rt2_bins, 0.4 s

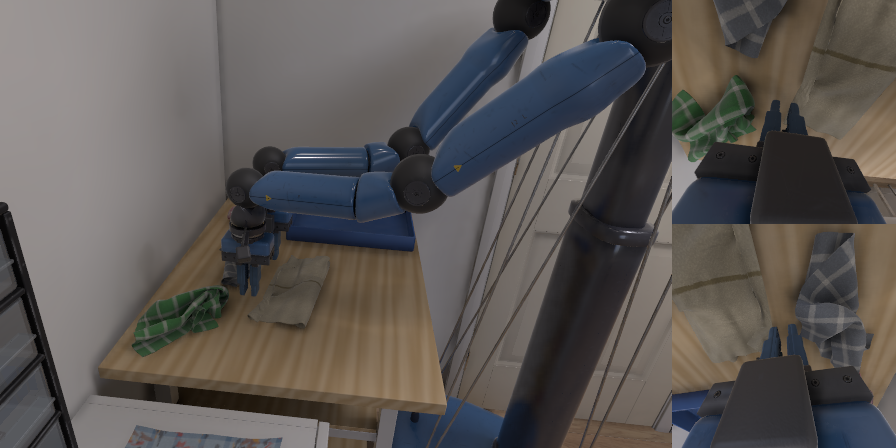R 599 -96 43, 0 0 -100, 99 -11 0, 13. L 623 58 46, 0 0 -100, -99 10 0, 13. Base. Camera 480 828 583, -3 -90 -44, -100 0 6

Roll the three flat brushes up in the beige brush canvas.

0 105 144 138 128 128 128 150 115 158 144 128 128 128 184 128 128 128
